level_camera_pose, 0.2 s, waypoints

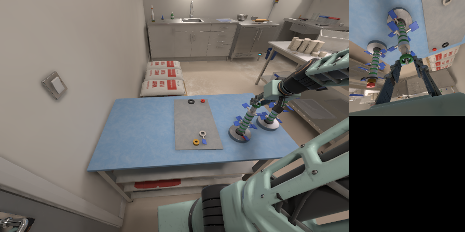R 418 403 504, 8 82 57, -99 0 14, 40. Base. Camera 680, 0 71 71, 100 0 0
R604601376508582557401500514040 B500500500

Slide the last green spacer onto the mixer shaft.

R604604376508582557401500514030
